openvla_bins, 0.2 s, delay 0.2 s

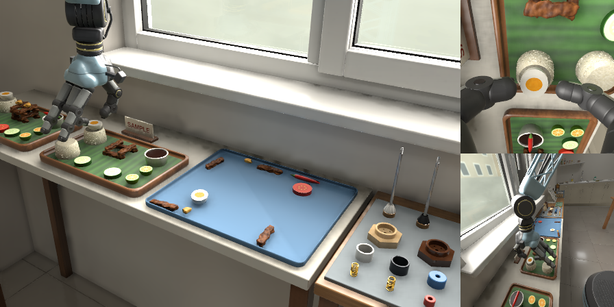R -344 -84 1175, -8 87 48, -53 37 -76, 42, tips 0 -35 158, 30 122 159, 0 31 160, -30 122 160. Camera 1336, 2 -89 -45

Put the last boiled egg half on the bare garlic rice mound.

154 140 106 127 149 142 75 128 128 128 128 128 128 128 128 128 128 128 128
